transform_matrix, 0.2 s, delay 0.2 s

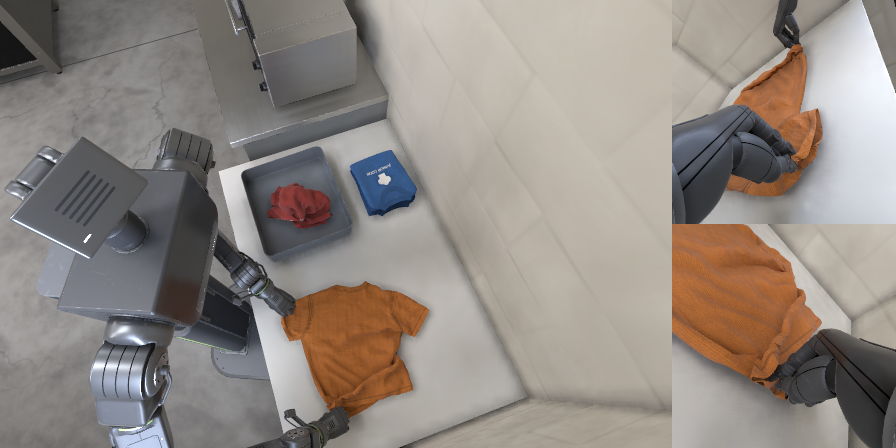R 397 -297 18, 5 3 -100, 85 53 6, 0, tips 12 42 102, 19 43 106, 2 40 106, -11 38 102, -23 40 92. L 219 -22 27, 12 -9 -99, -83 54 -15, 0, tips 12 -35 104, 19 -43 106, 3 -38 106, -11 -38 102, -23 -40 92. Base. Camera 450 -215 1208, -7 39 -92, 100 6 -5
right matrix: -0.532 0.846 0.046 0.397 0.847 0.531 0.032 -0.297 0.003 0.056 -0.998 0.018; gripper: 0.000; thumb: 0.012 0.042 0.102; index: 0.019 0.043 0.106; middle: 0.002 0.040 0.106; ring: -0.011 0.038 0.102; little: -0.023 0.040 0.092
left matrix: -0.546 -0.828 0.125 0.219 -0.838 0.540 -0.085 -0.022 0.003 -0.151 -0.989 0.027; gripper: 0.000; thumb: 0.012 -0.035 0.104; index: 0.019 -0.043 0.106; middle: 0.003 -0.038 0.106; ring: -0.011 -0.038 0.102; little: -0.023 -0.040 0.092
base: 0.000 0.000 0.000

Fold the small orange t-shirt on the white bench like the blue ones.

right matrix: -0.528 0.841 0.120 0.412 0.849 0.523 0.072 -0.278 -0.002 0.140 -0.990 0.049; thumb: 0.021 0.079 0.070; index: 0.014 0.014 0.087; middle: 0.006 0.024 0.096; ring: -0.011 0.039 0.102
left matrix: -0.554 -0.760 0.339 0.258 -0.832 0.506 -0.227 0.003 0.002 -0.408 -0.913 0.088; thumb: 0.021 -0.080 0.069; index: 0.014 -0.013 0.087; middle: 0.005 -0.023 0.096
